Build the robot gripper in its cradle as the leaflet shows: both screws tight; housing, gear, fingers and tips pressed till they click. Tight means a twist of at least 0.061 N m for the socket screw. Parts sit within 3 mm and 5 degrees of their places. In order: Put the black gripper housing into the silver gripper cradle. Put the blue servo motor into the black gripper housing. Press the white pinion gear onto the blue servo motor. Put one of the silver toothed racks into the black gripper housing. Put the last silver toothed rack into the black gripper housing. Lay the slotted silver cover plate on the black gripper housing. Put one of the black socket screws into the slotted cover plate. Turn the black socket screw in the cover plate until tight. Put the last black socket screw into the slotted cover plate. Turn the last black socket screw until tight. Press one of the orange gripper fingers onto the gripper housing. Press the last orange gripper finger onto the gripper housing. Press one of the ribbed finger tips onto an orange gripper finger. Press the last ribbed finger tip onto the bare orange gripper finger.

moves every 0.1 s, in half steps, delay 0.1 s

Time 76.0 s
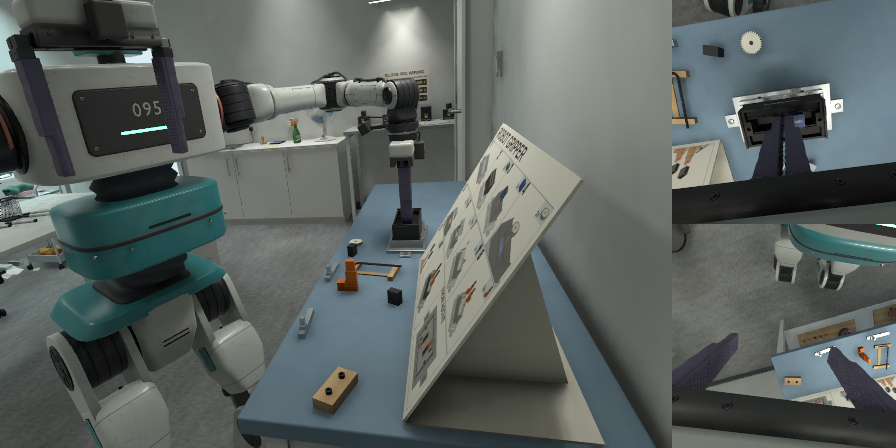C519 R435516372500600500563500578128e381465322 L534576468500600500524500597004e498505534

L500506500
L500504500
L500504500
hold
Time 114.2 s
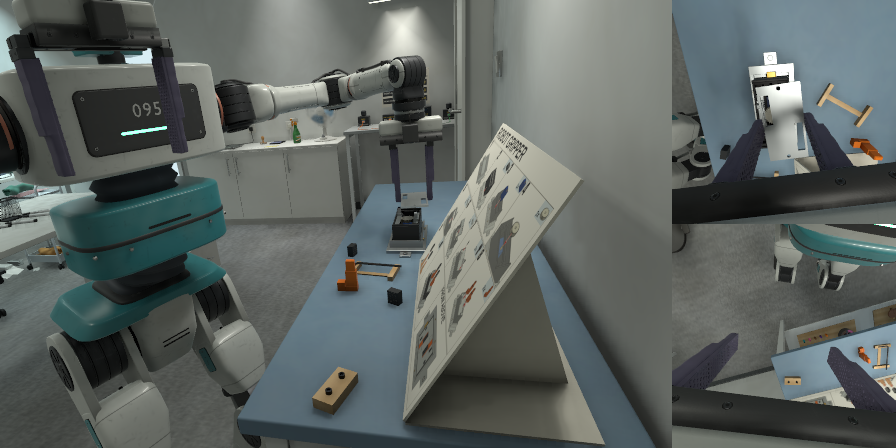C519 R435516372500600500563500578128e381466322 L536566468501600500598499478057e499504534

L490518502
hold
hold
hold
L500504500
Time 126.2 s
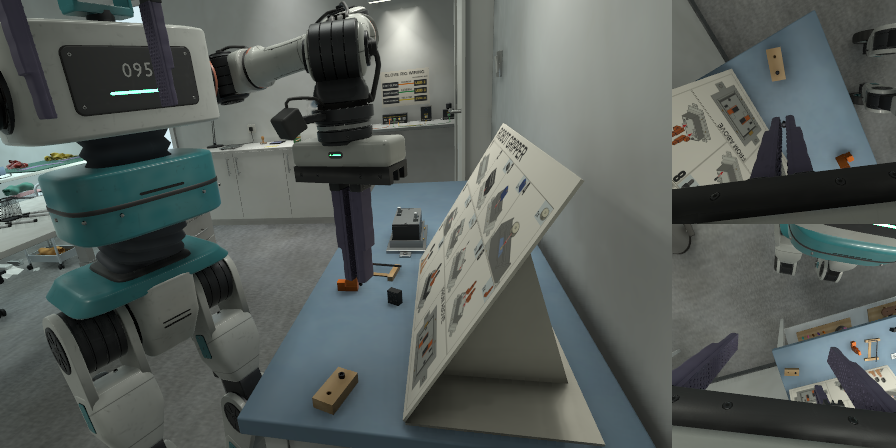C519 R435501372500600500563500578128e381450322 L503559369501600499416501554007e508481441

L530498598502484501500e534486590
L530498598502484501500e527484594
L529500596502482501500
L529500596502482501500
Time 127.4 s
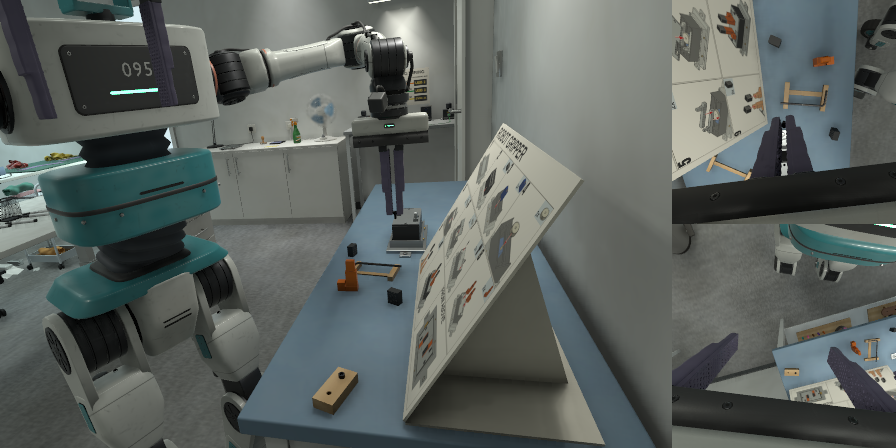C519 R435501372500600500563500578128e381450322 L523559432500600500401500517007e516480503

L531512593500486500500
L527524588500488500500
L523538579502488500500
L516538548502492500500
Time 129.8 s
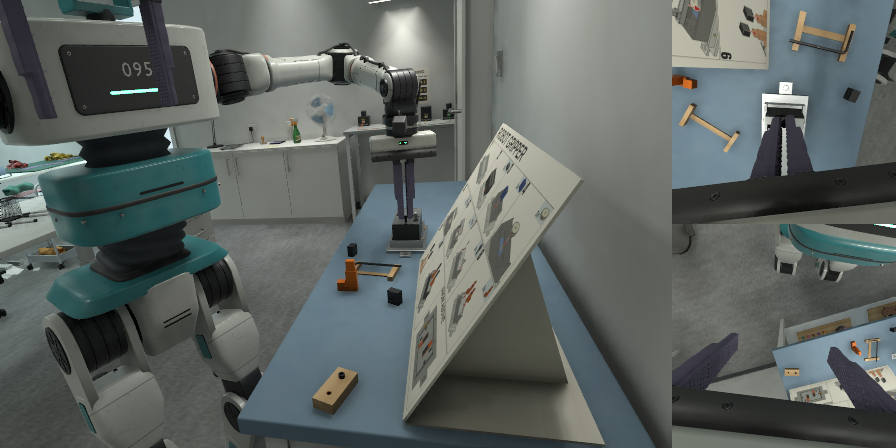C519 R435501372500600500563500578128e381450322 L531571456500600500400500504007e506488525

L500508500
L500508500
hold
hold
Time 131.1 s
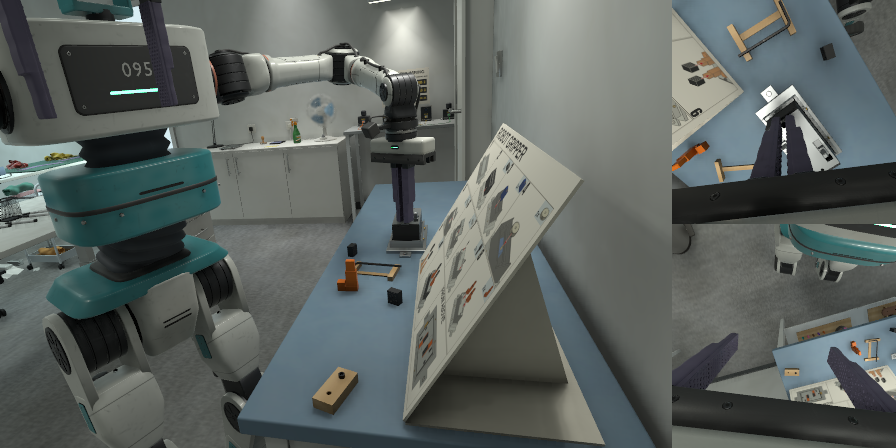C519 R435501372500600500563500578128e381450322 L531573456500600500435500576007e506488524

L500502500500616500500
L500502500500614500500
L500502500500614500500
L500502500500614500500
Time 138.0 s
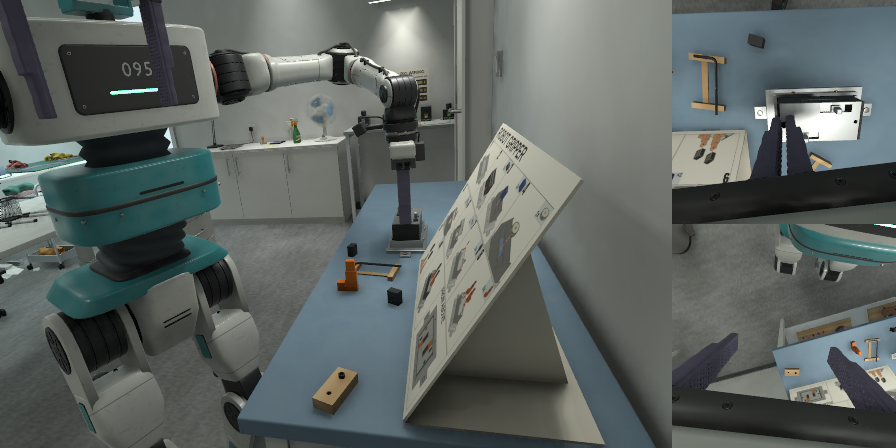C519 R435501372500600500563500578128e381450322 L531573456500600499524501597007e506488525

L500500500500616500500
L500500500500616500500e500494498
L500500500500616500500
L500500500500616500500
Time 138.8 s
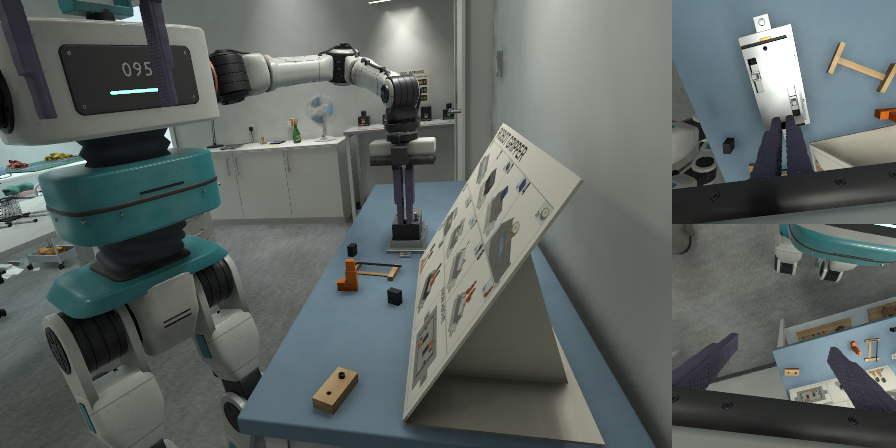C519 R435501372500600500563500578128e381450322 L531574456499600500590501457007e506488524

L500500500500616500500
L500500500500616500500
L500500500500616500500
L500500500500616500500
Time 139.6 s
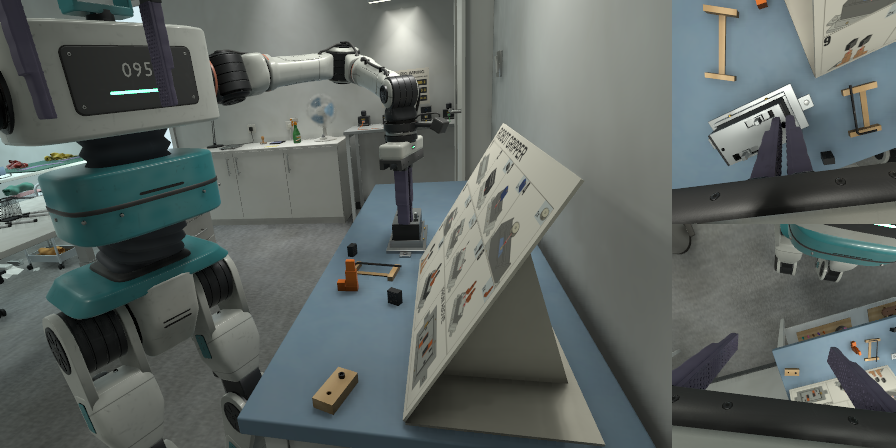C519 R435501372500600500563500578128e381450322 L531574456500600501440501420007e507487524

L500500500500566500500
L500500500500524500500
hold
hold
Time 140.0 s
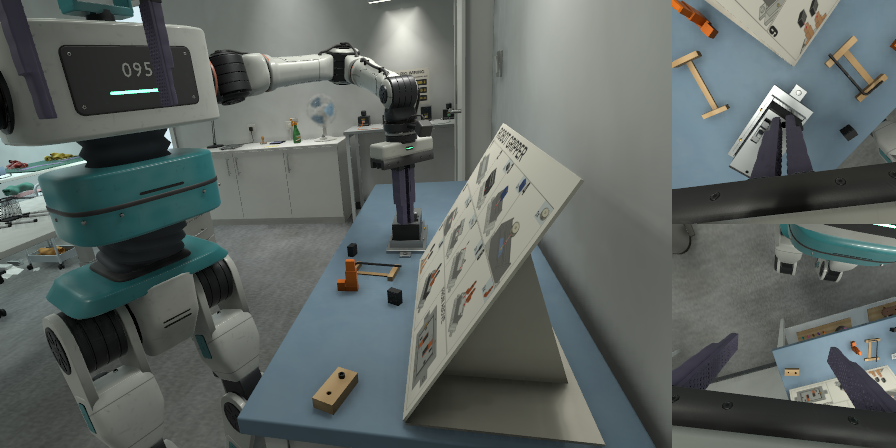C519 R435501372500600500563500578128e381450322 L531574456500600500413501451007e506488524

L500500500500498500510
L500500500500490500507
L500500500500448500500
L500500500500406500500e499496502
L500500500500388500500
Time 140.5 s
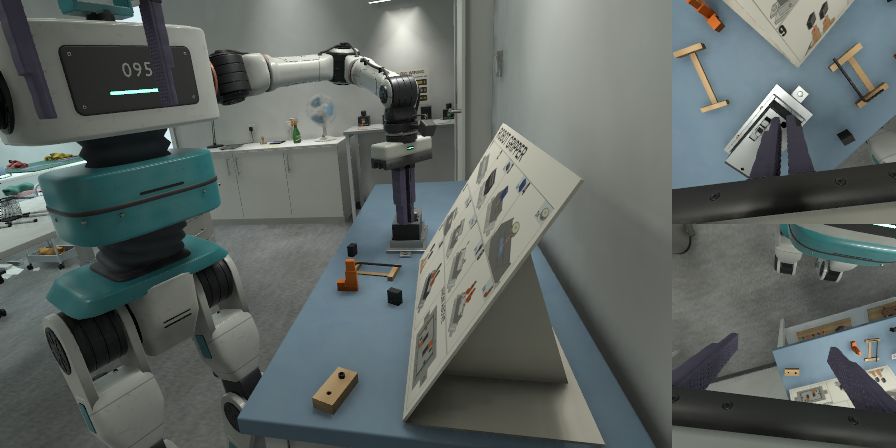C519 R435501372500600500563500578128e381450322 L531574456500600500423501436017e506488524

L500500500500384500500
L498500500500384500500
L500500500500384500500e500496498
L500500500500384500500
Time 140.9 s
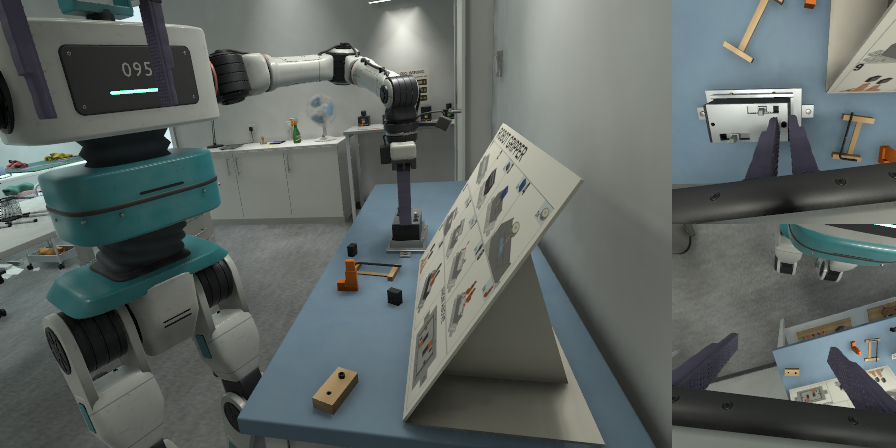C519 R435501372500600500563500578128e381450322 L531573456500600500499500400014e506488524

L502498500500384500500
L500500500500384500500
L500500500500384500500
L500500500500384500500e500496498
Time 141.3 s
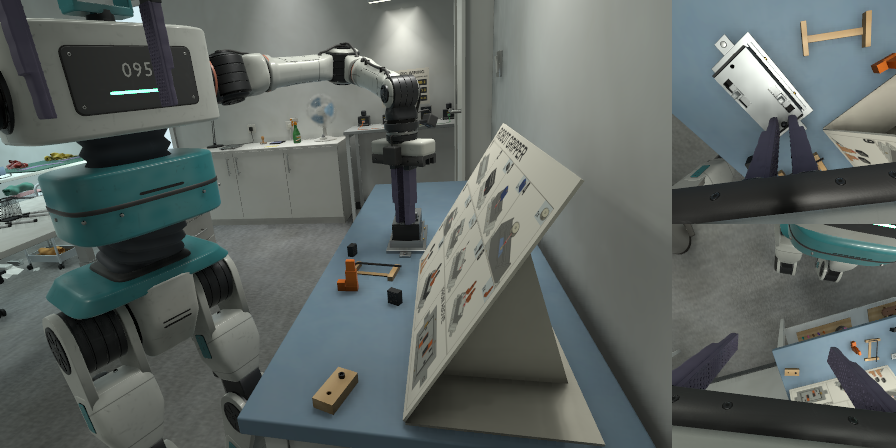C519 R435501372500600500563500578128e381450322 L531573456500600500583500445014e506488525

L500500500500384500500
L500500500500384500500
L499502502500384500500
L500500500500384500500e500494498
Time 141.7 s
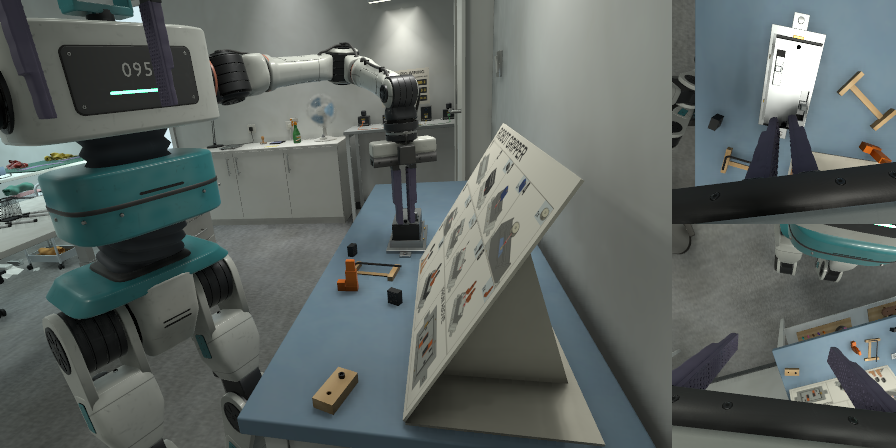C519 R435501372500600500563500578128e381450322 L531574456500600500595500530014e506488525

L500500498500384502500
L501498498500384500500
L500500500500384500500
L500500502500384500500
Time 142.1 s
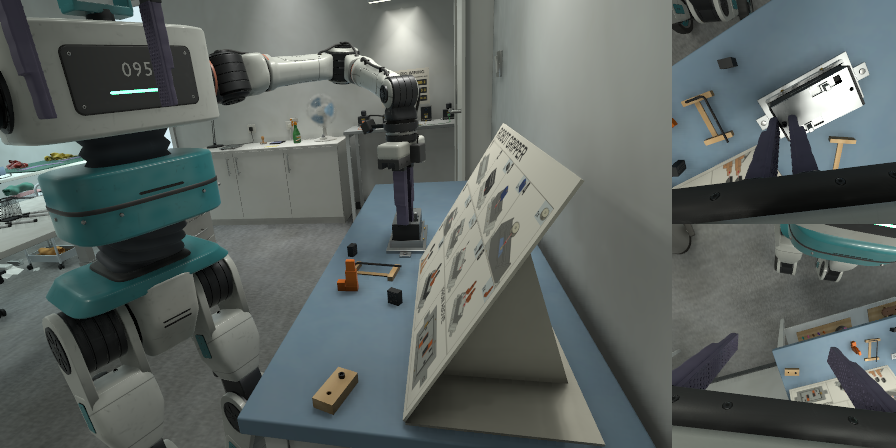C519 R435501372500600500563500578128e381450322 L531573456500600500537500593014e506488524

L500500500500384500500
L500500500500384500500e500494498
L500500500500384500500
L500498500500384500500
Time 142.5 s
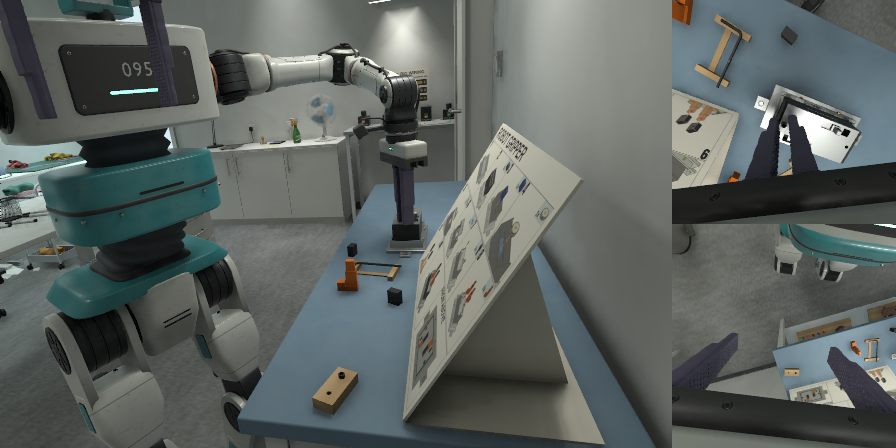C519 R435501372500600500563500578128e381450322 L531574456500600500462500592014e506488524

L498500500500384500500
L500500500500384500500
L500500500500392500500
L500500500500432500500
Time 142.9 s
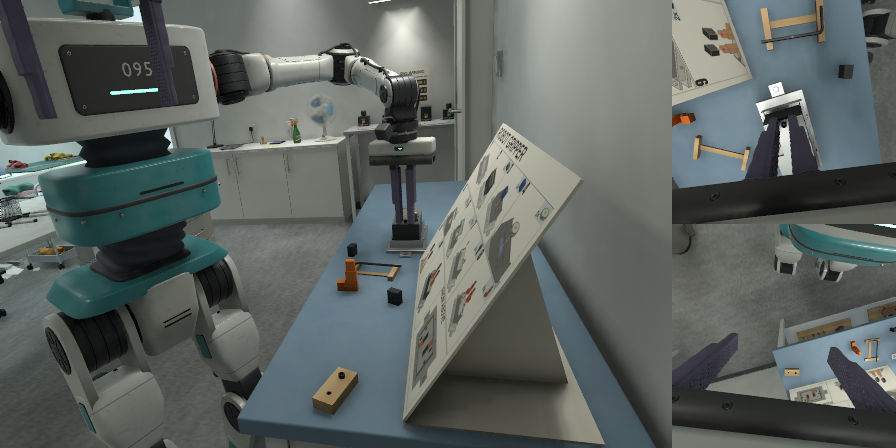C519 R435501372500600500563500578128e381450322 L531573456500600500404500529014e506488524

hold
hold
hold
L500500500500502498486
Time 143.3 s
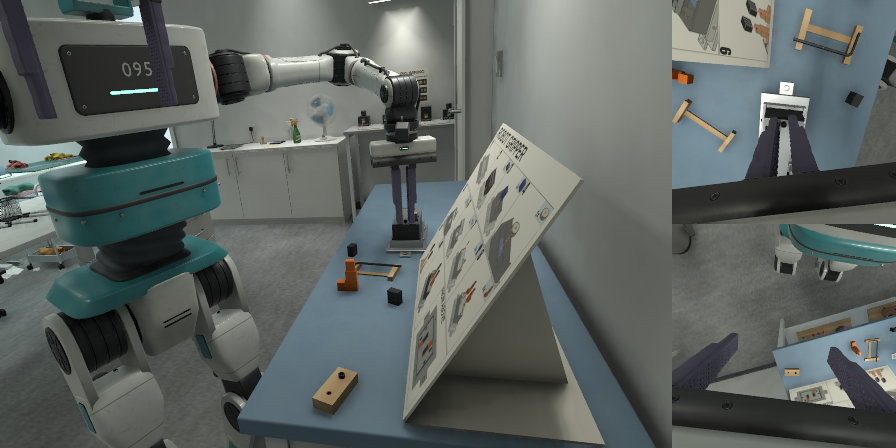C519 R435501372500600500563500578128e381450322 L531573456500600501400500499014e506488524

L500500500500512498500e498494500
L500500500500552500500
L500500500500594502500
L500500500500612502500
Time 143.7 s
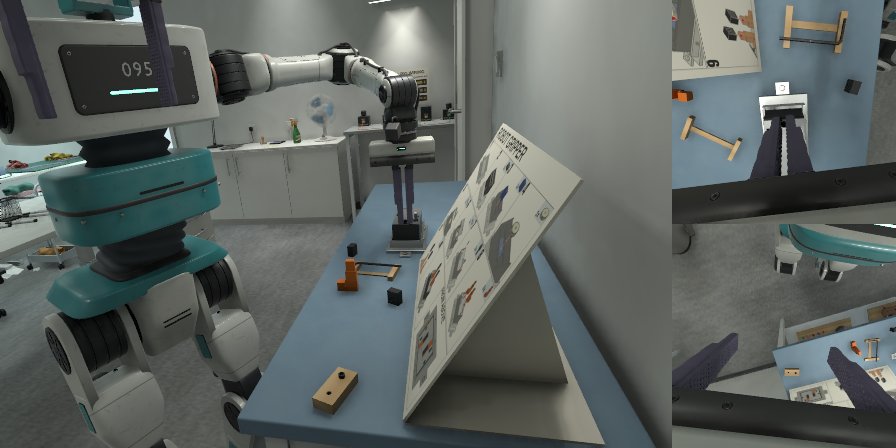C519 R435501372500600500563500578128e381450322 L531573456501600500404501526007e506488524

L500500500500614500500
L500500500500616500500e498496500
L500500500500616500500
L500500500500616500500
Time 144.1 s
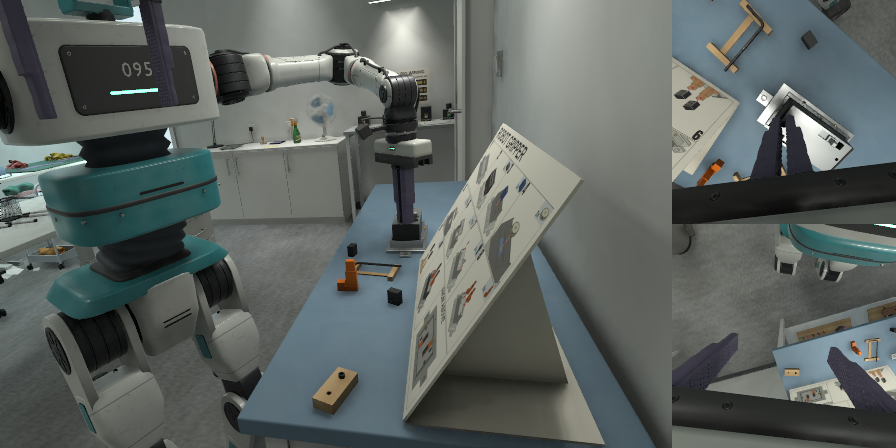C519 R435501372500600500563500578128e381450322 L531573456501600500469500595007e506488525

L500500500500616500500
L500500500500616500500e500496498
L500500500500616500500
L500500500500616500500
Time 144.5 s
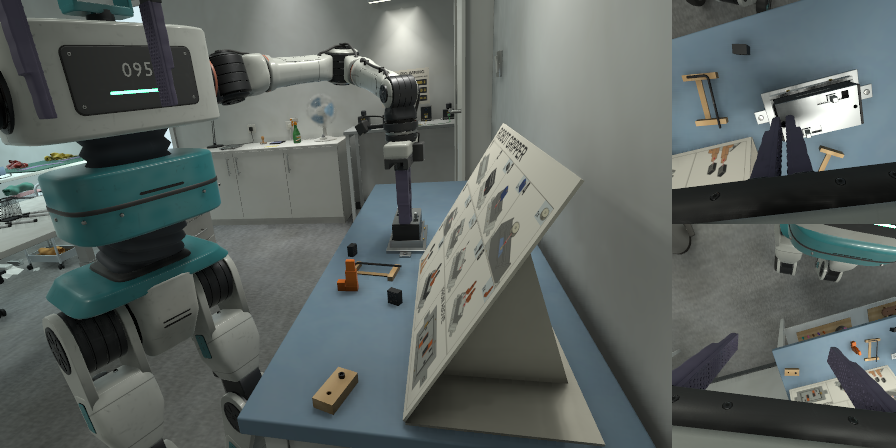C519 R435501372500600500563500578128e381450322 L531573456500600499554501584007e506488525

L500500500500616500500
L500500500502616500500e501498498
L500500500502616500500
L500500500500616500500
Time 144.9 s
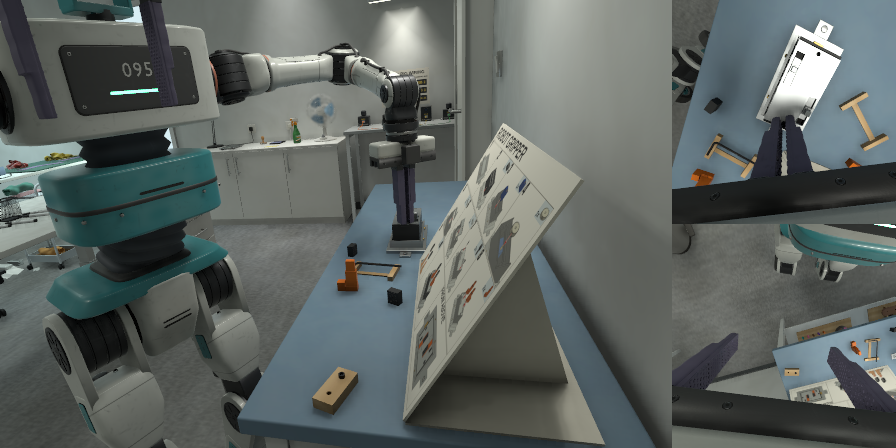C519 R435501372500600500563500578128e381450322 L531573456500600500599500511007e506488524

L500500500500616500500e500494498
L500500500500616500500
L500500500500616500500
L500500500500616500500
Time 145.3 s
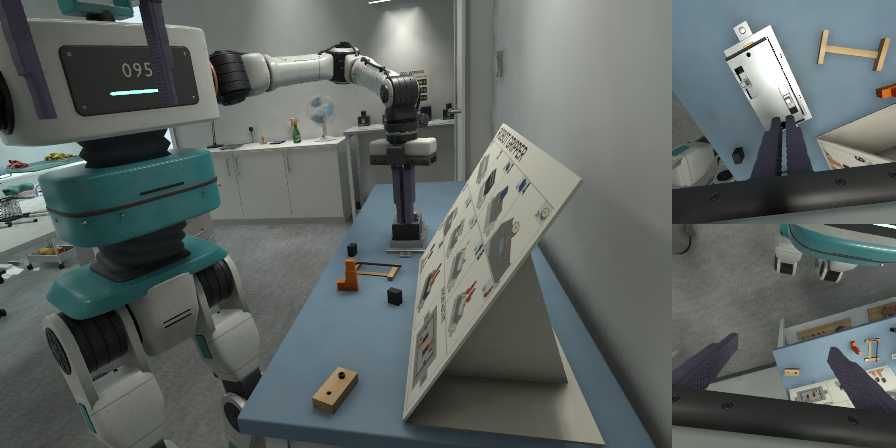C519 R435501372500600500563500578128e381450322 L531573456500600500579500439007e506487524

L500500500500616500500
L500500500500616500500e499496502
L500500500500616500500
L500500500500616500500
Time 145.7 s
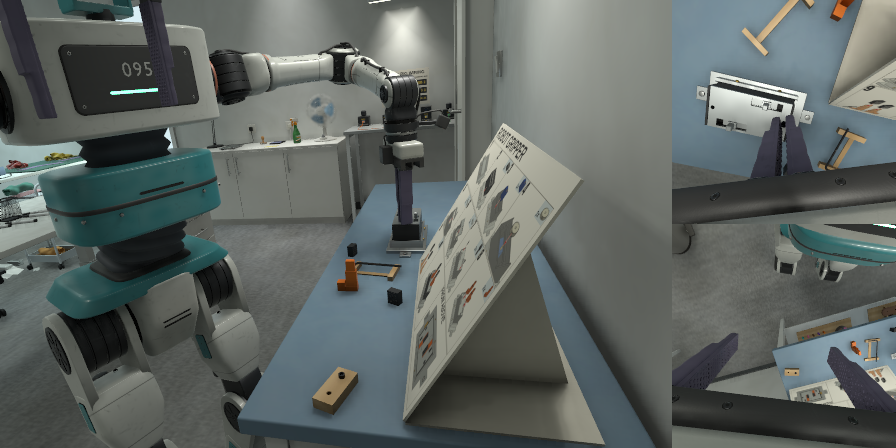C519 R435501372500600500563500578128e381450322 L531573456500600501502501400007e506487524

L500500500500616500500
L500500500500616500500e498496500
L500500500500608502500
L500500500500566502500
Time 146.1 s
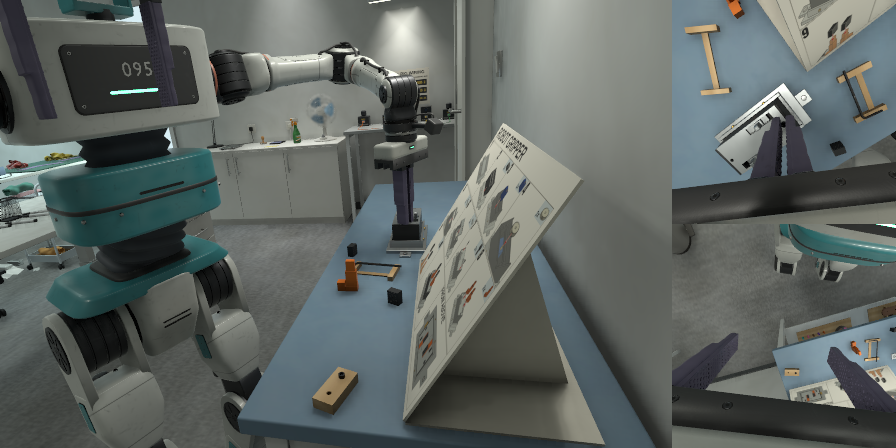C519 R435501372500600500563500578128e381450322 L531574456500600500424501434007e506487524

L500500500500522500500
hold
hold
L500500500500498500510
L500500500500490500507
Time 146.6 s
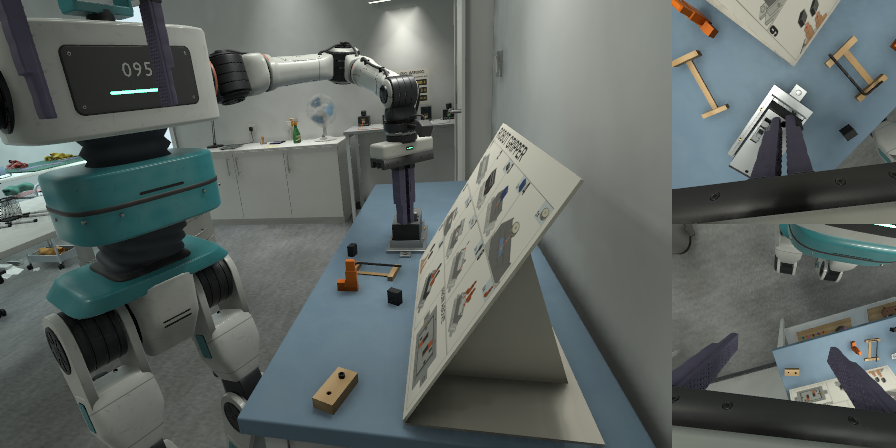C519 R435501372500600500563500578128e381450322 L531574456500600501414500450007e506487524

L500500500500450500500
L500500500500408500500
L500500500500388500500e500494498
L500500500500384500500
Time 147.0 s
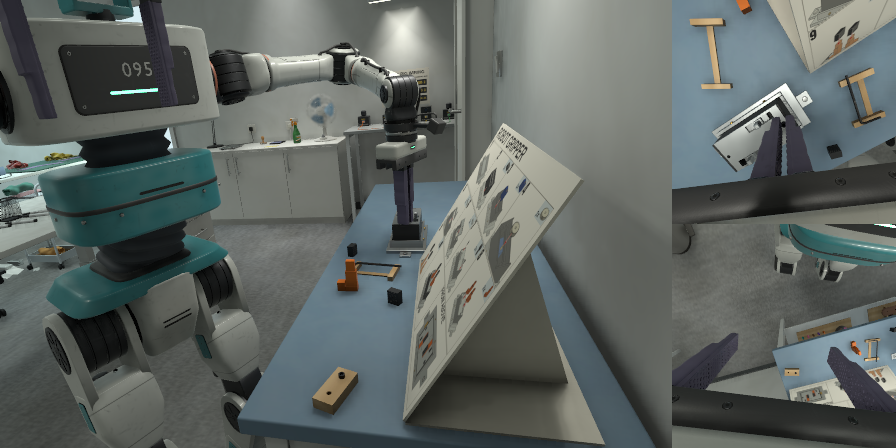C519 R435501372500600500563500578128e381450322 L531573456500600501446500416007e507488524

L500500500500384500500
L500500500500384500500
L500500500500386500500
L500500500500386500500
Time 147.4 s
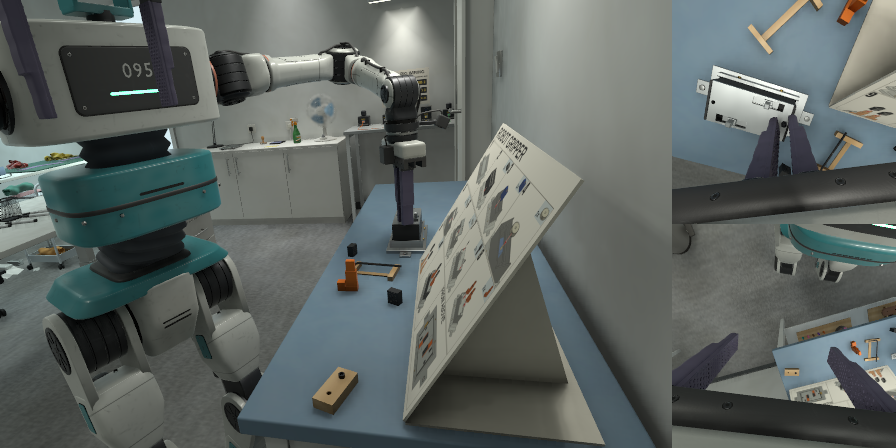C519 R435501372500600500563500578128e381450322 L531573456499600500531500405014e506487524

L500500500500384500500e500494498
L500500500502384500500
L500500500500384500500
L498502500500384500500
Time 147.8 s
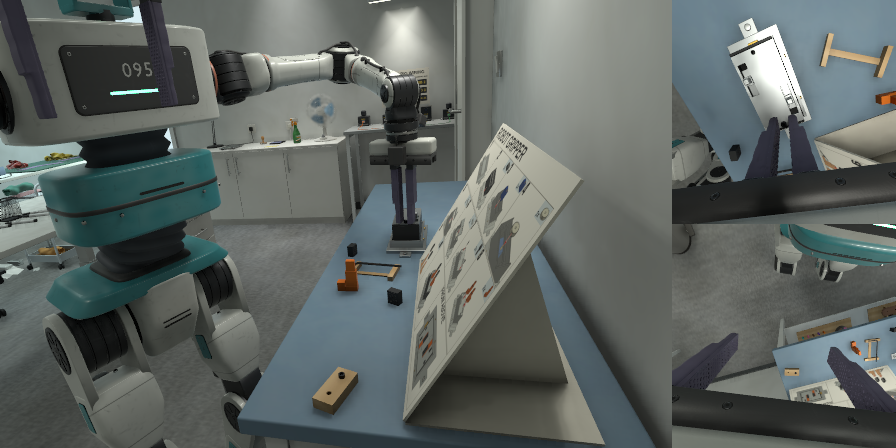C519 R435501372500600500563500578128e381450322 L531574456500600500597500474014e506487524

L500500500500386500500
L500500500500386500500
L502498500500384500500e501496496
L500500500500384500500
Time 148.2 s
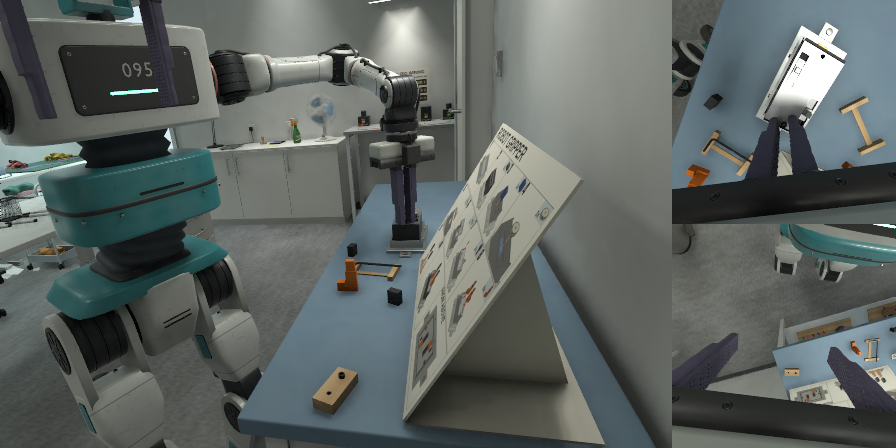C519 R435501372500600500563500578128e381450322 L531574456500600500582500558014e506488525

L500500500500384500500
L498500500500384500500
L500500500500386500500
L500500500500386500500e501496496
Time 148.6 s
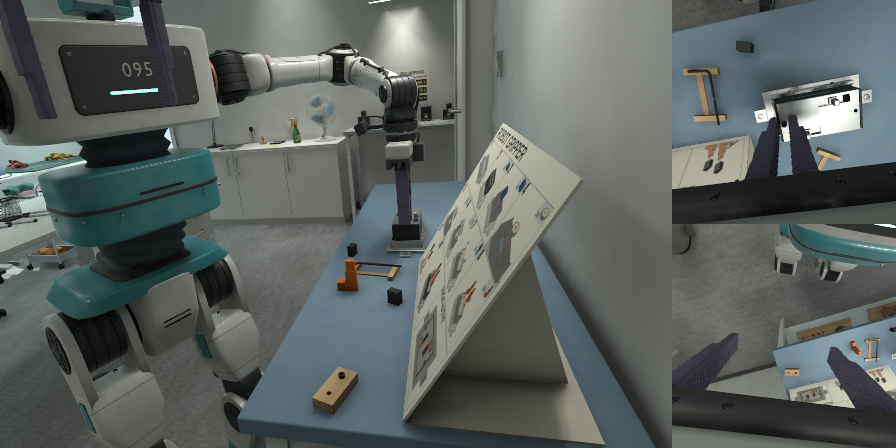C519 R435501372500600500563500578128e381450322 L531573456500600500507500600014e506488525

L500500500500384500500
L500500500498384500500
L500500500498384500500
L500500500500384500500e501496496
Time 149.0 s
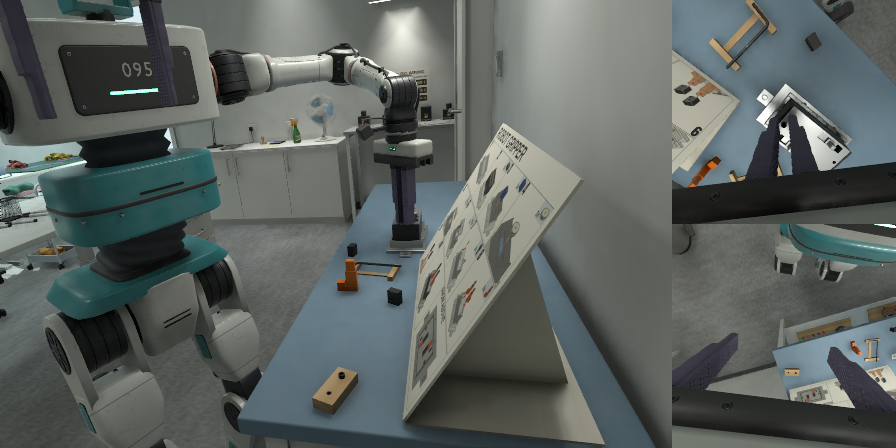C519 R435501372500600500563500578128e381450322 L531573456500600500436500576014e506488525

L500500500500386500500
L500498500500394500500
L500500502500434500500
L500500500500476500500
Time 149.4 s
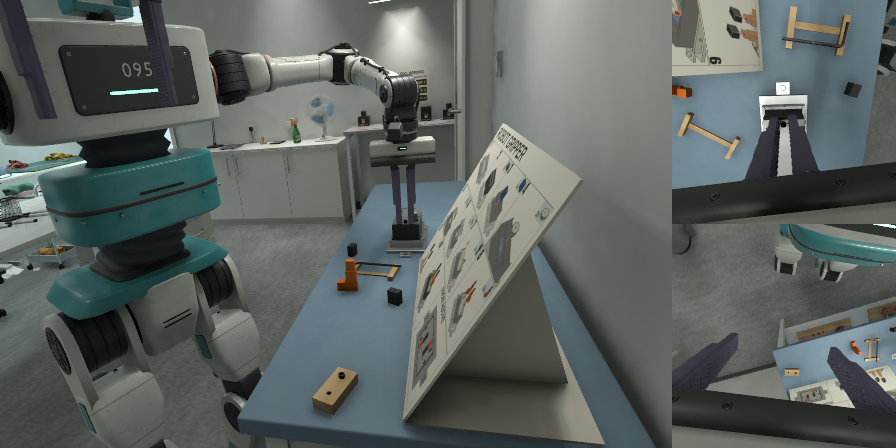C519 R435501372500600500563500578128e381450322 L531573456500600500400500507014e506488524

hold
hold
L500500500500504500486
L500500500500512500500
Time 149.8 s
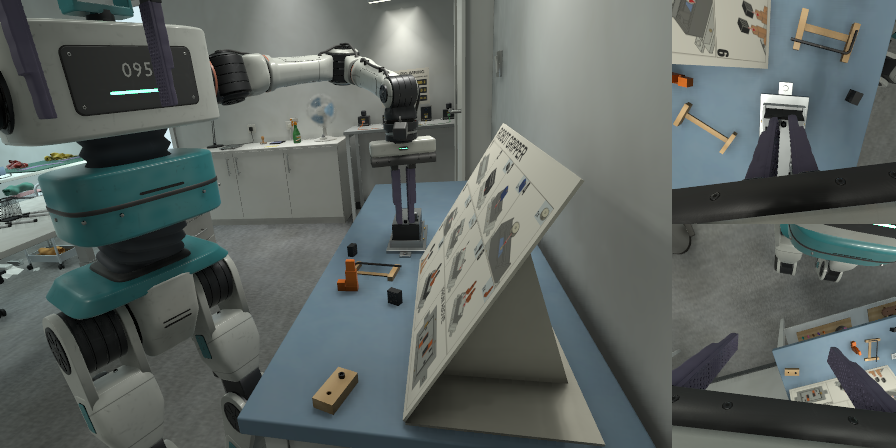C519 R435501372500600500563500578128e381450322 L531573456500600500400500502014e506488524

L500500500500552500500
L500500500500594500500
L500500500500612500500e500496498
L500500500500616500500
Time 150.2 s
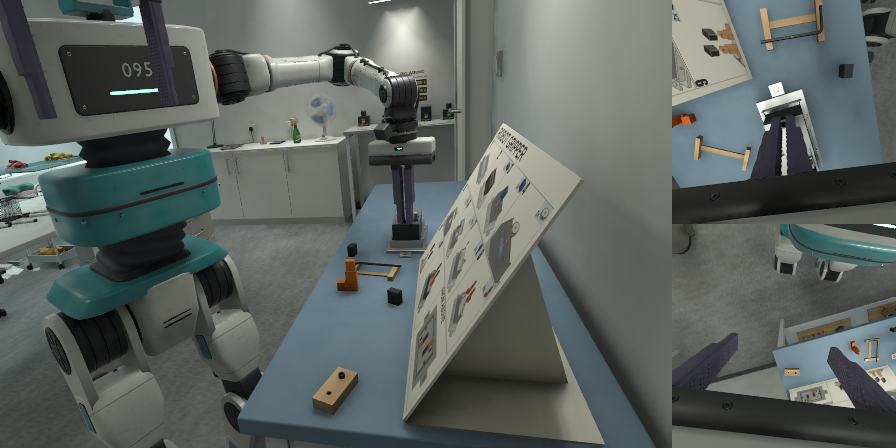C519 R435501372500600500563500578128e381450322 L531573456501600500419501559007e506488525

L500500500500616500500
L500500500500616500500
L500500500500616502500e501494496
L500500500500616500500
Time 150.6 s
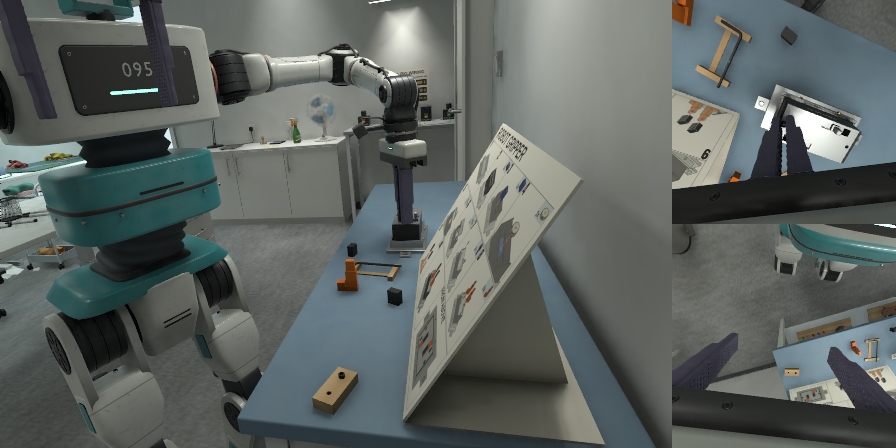C519 R435501372500600500563500578128e381450322 L531573456500600499494501600007e506488525

L500500500500616500500
L500500500500616500500
L500500500500616500500
L500500500500616500500e501494496
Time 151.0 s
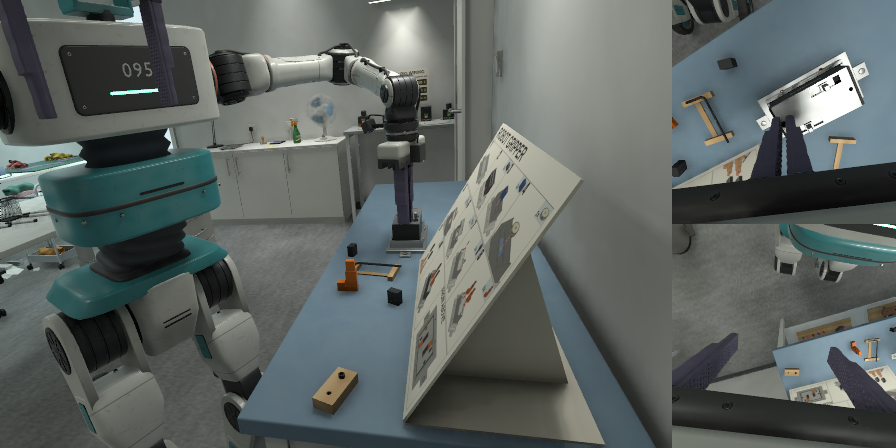C519 R435501372500600500563500578128e381450322 L531573456500600500574501568007e506488525

L500500500500616500500
L500500500500616498500
L500500500500616498500
L500500500500616500500
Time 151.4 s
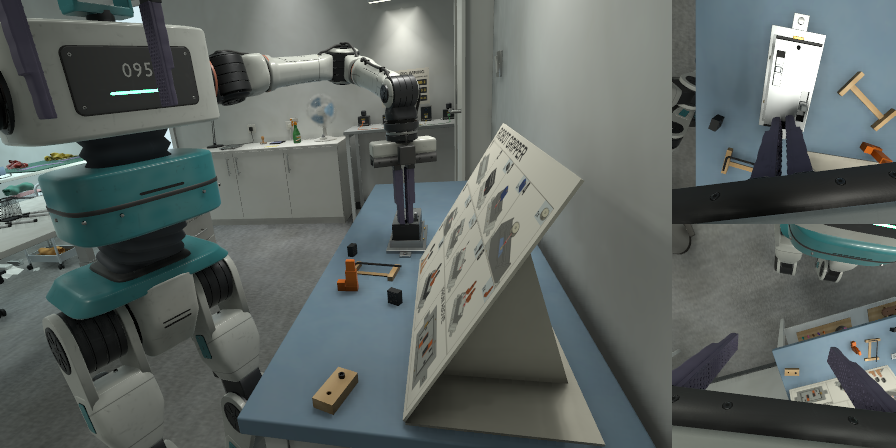C519 R435501372500600500563500578128e381450322 L531573456500600500599500486007e506488525

L500500500500616500500e501494496
L500500500500616500500
L500500500500616500500
L500500500500616500500
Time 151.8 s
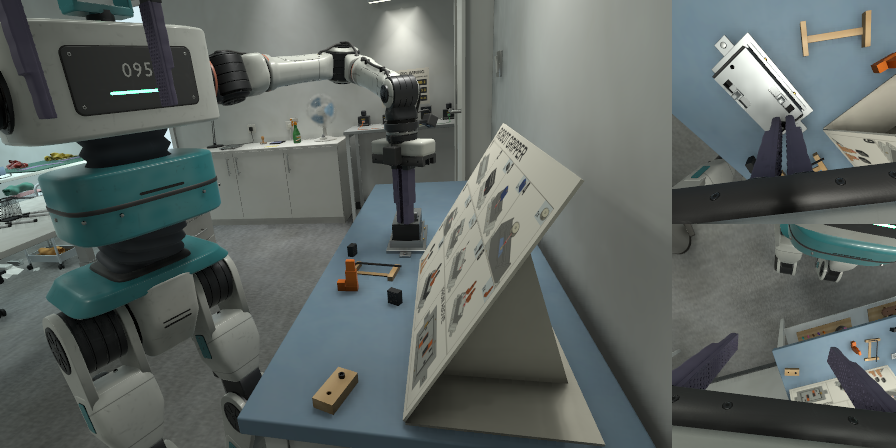C519 R435501372500600500563500578128e381450322 L531573456500600500561500420007e506487524

L500500500500616500500
L500500500500616500500
L500500500500614500500e500492498
L500500500500614500500
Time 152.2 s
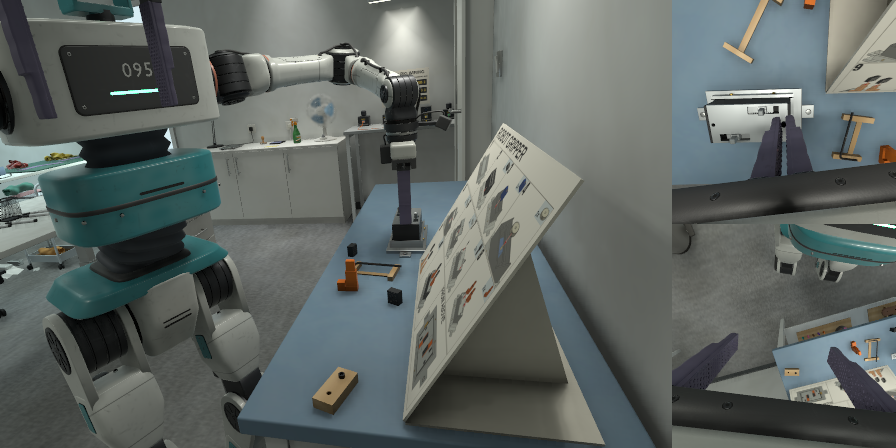C519 R435501372500600500563500578128e381450322 L531573456500600500477500403007e506488524

L500500500500616500500
L500500500500608500500
L500500500500568500500
hold
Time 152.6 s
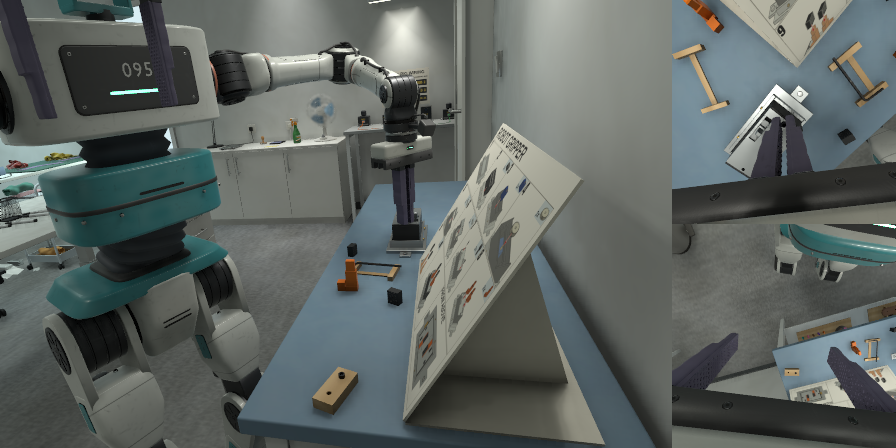C519 R435501372500600500563500578128e381450322 L531574456500600500414501449007e506487524

hold
hold
L500500500500500500510
L500500500500490500507
L500500500500448500500
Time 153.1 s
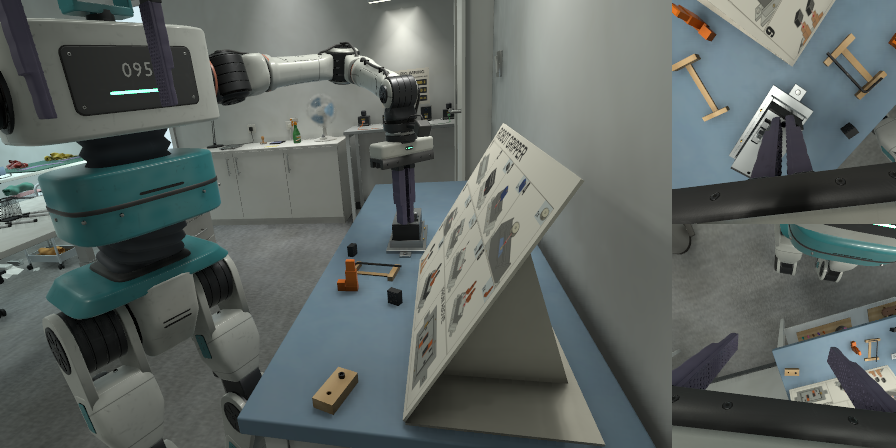C519 R435501372500600500563500578128e381450322 L531574456500600500412501452007e506487524

L500500500500406500500
L500500500500388500500e499496502
L500500500500384500500
L500500500500384500500
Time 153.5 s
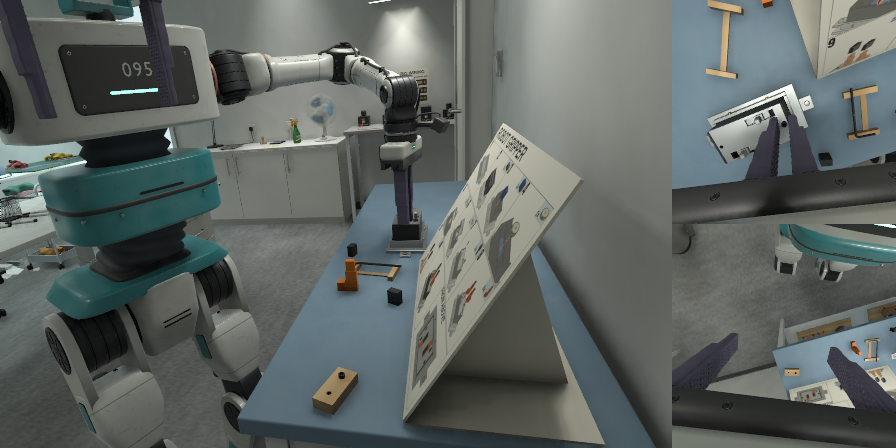C519 R435501372500600500563500578128e381450322 L531573456500600500474500403014e506487524

L498502500500384500500
L500500500500384500500e500496498
L500500500500384500500
L502498500500384500500
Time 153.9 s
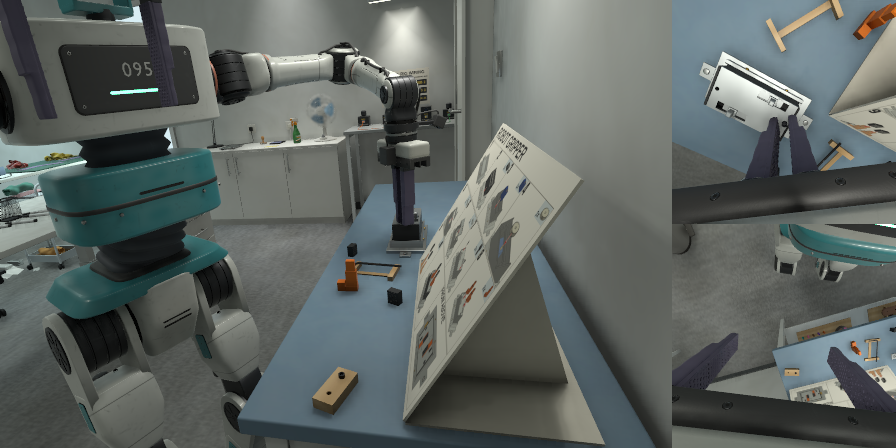C519 R435501372500600500563500578128e381450322 L531574456500600500558500419014e506487524

L500500500500384500500
L500500500500384500500
L500500500500384500500e500496498
L500500500500384500500
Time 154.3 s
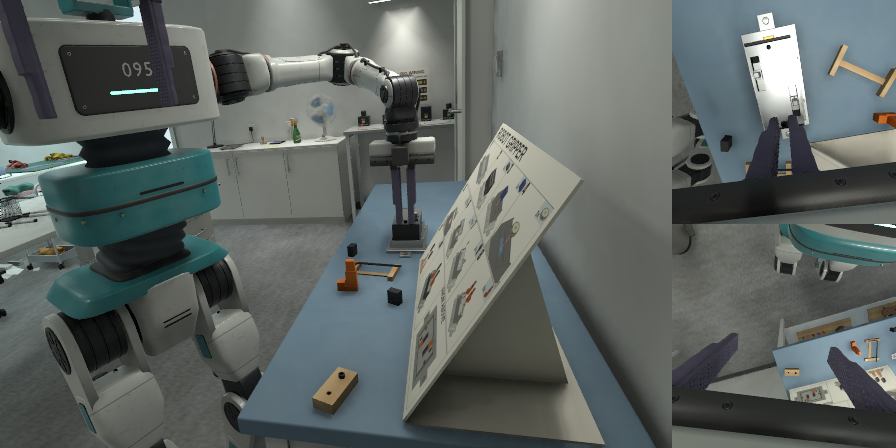C519 R435501372500600500563500578128e381450322 L531574456500600500600500494014e506488524

L500498500500384500500
L498500500500384502500
L500500500500384500500
L500500500500384500500e500496498
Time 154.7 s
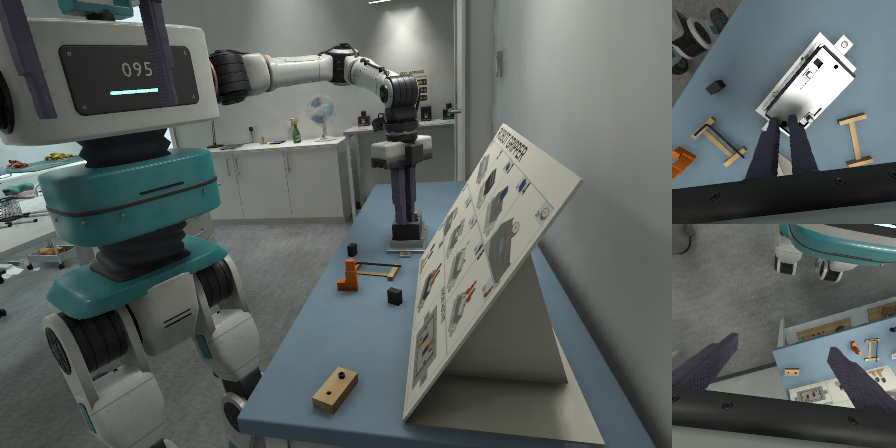C519 R435501372500600500563500578128e381450322 L531573456500600500576500566014e506488525

L500500500500384500500
L500500500500384500500
L500500500500384500500
L500500500500384500500e500494498
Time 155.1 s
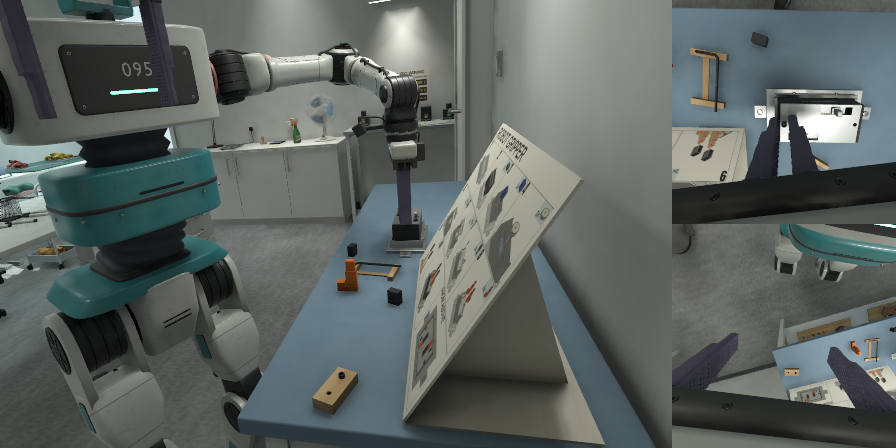C519 R435501372500600500563500578128e381450322 L531573456500600500497500600014e506488525

L500500500500384500500
L500500500500384500500
L500500500500384500500
L500500500500384500500
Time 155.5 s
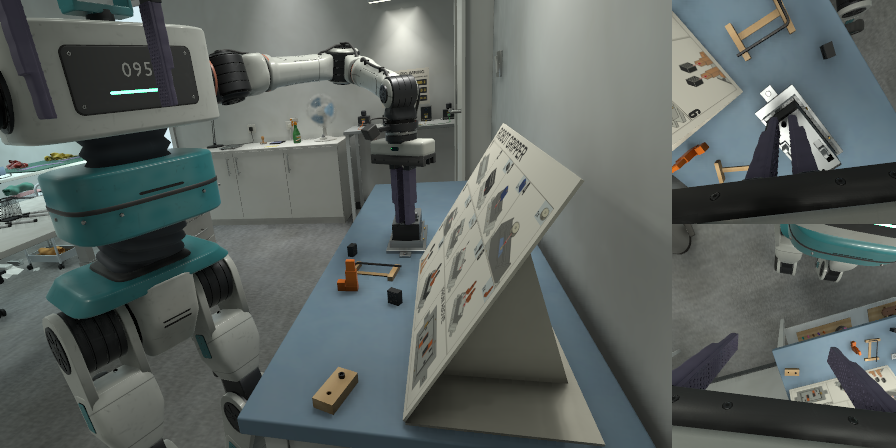C519 R435501372500600500563500578128e381450322 L531573456500600500414500552014e506488524

L500500500500392500500
L500500500500434500500
L500500500500478498500
hold
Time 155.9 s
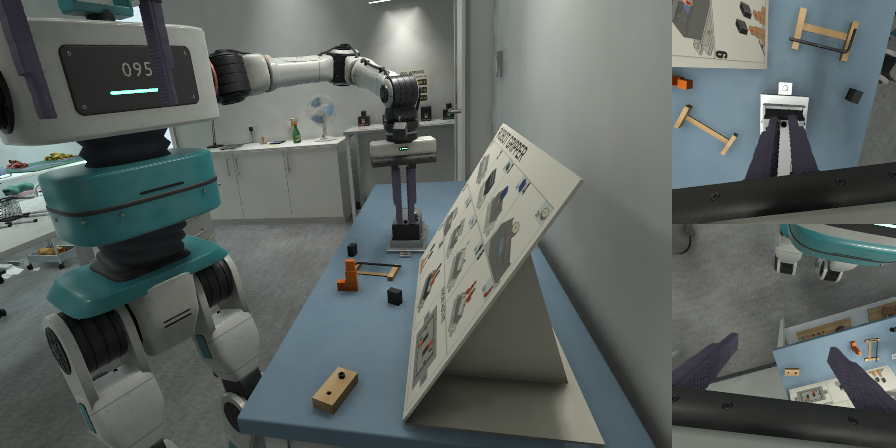C519 R435501372500600500563500578128e381450322 L531573456500600500400500502014e506488524

L500500500500500500500
L500500500500500500486
L500500500500502500500
L500500500500512500500
L500500500500552500500e498492500
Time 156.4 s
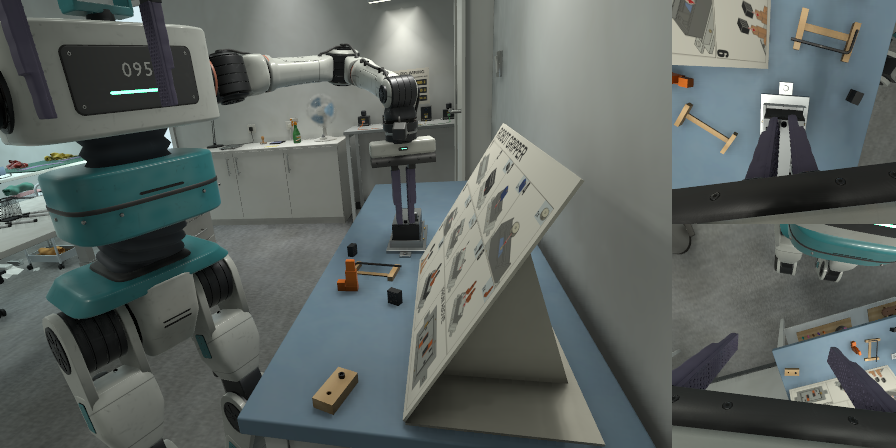C519 R435501372500600500563500578128e381450322 L531573456501600500400501503014e506488524

L500500500500594500500
L500500500500612502500
L500500500500616502500
L500500500500616500500
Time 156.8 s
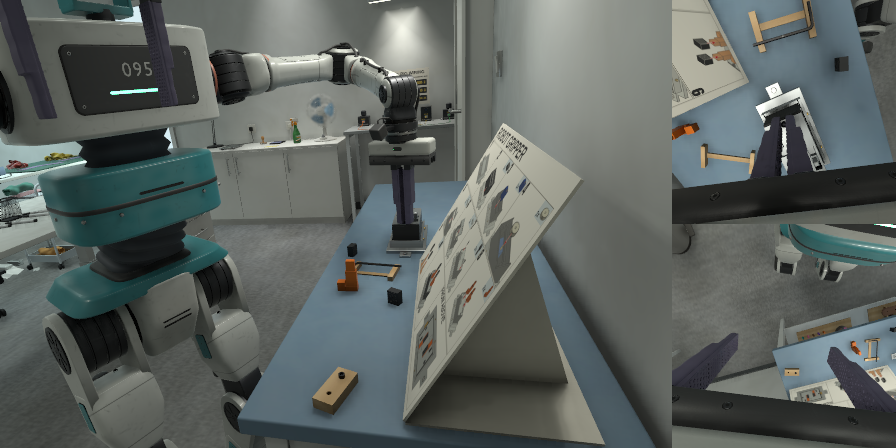C519 R435501372500600500563500578128e381450322 L531573456500600500419500559007e506488524

L500500500500616500500e500496498
L500500500500616500500
L500500500500616500500
L500500500500616500500
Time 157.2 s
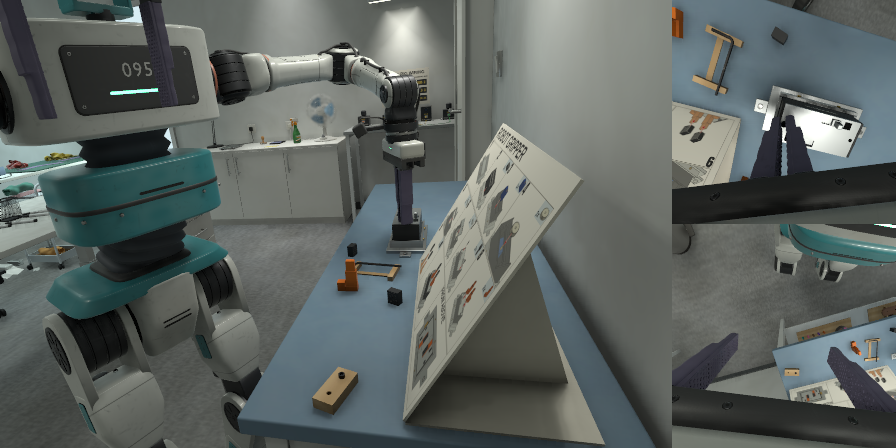C519 R435501372500600500563500578128e381450322 L531573456500600500494500600007e506488525

L500500500500616500500e500494498
L500500500500616500500
L500500500500616500500
L500500500500616500500
